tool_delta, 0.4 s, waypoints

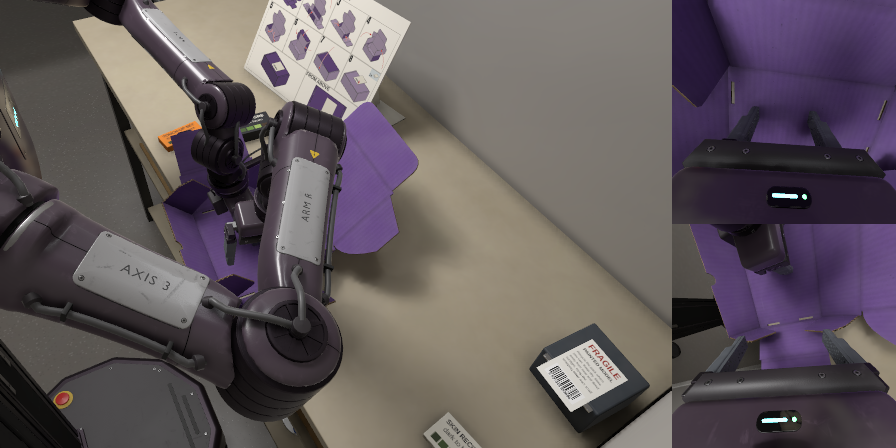R -72 702 540, -16 98 13, 94 11 33, 110. L -126 808 684, 16 98 8, 46 0 -89, 70. Base. Camera 1665, 4 76 65, 100 -6 0

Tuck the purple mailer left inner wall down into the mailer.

R505516499503490484500 L496497506501499500501 B500500500
